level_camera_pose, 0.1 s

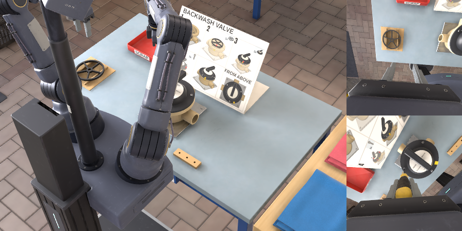R -113 1286 1537, 0 100 -1, 0 -1 -100, 29. L -408 1232 1617, 0 100 0, 76 0 -65, 46. Base. Camera 1540, -4 73 68, 100 5 0
R472822634500600499500499400029 L398808654500600500576500435046 B500500500

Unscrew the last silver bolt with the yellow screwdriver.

R472822634500600499551499414000
